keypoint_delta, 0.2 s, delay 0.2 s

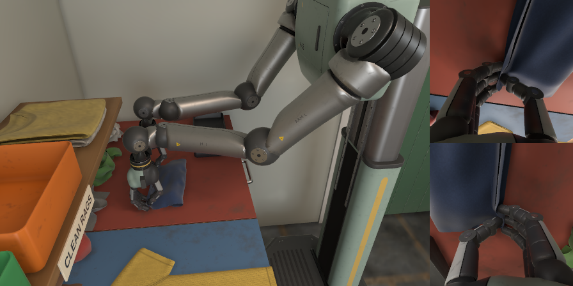R -243 695 934, -1 100 0, -98 -1 -21, 0, tips 0 -6 142, 23 3 144, 0 11 146, -23 5 144. L -229 694 740, -1 100 0, 98 1 21, 0, tips 0 6 142, 23 -5 144, 0 -12 146, -23 -5 144. Base. Camera 1511, -1 54 84, 100 3 0

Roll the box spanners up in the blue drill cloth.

R502499500498500501498500501t500510496i500498499m500491497r500496498 L502500499494500500503500501t500491495i500502499m500510497r500502499 B500500500
